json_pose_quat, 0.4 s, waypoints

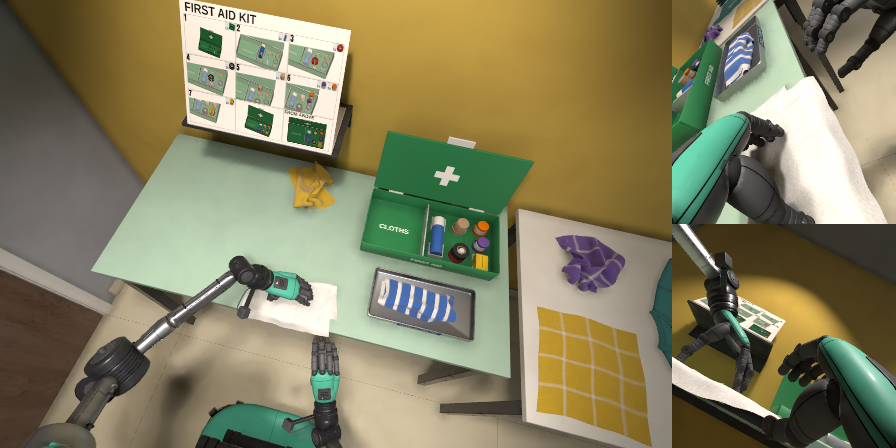R 420 -112 20, 93 29 -22, 21 7 98, 50, tips 15 14 124, 21 79 125, 4 79 125, -13 80 122, -27 82 109. L 532 7 14, 1 -2 -100, -16 99 -2, 96, tips 16 9 123, 21 -104 125, 4 -106 125, -13 -106 121, -28 -103 103. Base. Camera 271 -148 1019, 48 7 -87, 23 -97 5
{"right": {"position": [0.420, -0.112, 0.020], "rotation": [0.371, 0.461, 0.629, 0.505], "gripper": 0.050, "thumb": [0.015, 0.014, 0.124], "index": [0.021, 0.079, 0.125], "middle": [0.004, 0.079, 0.125], "ring": [-0.013, 0.080, 0.122], "little": [-0.027, 0.082, 0.109]}, "left": {"position": [0.532, 0.007, 0.014], "rotation": [0.007, -0.081, 0.997, -0.009], "gripper": 0.096, "thumb": [0.016, 0.009, 0.123], "index": [0.021, -0.104, 0.125], "middle": [0.004, -0.106, 0.125], "ring": [-0.013, -0.106, 0.121], "little": [-0.028, -0.103, 0.103]}, "base": [0.000, 0.000, 0.000]}

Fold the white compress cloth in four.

{"right": {"position": [0.430, -0.113, 0.017], "rotation": [0.369, 0.452, 0.630, 0.513], "index": [0.021, 0.080, 0.125], "middle": [0.004, 0.080, 0.125], "little": [-0.028, 0.082, 0.109]}, "left": {"position": [0.532, 0.008, 0.010], "rotation": [0.005, -0.081, 0.997, -0.008], "thumb": [0.016, 0.008, 0.123], "index": [0.022, -0.106, 0.125], "middle": [0.004, -0.105, 0.125], "little": [-0.028, -0.104, 0.102]}}
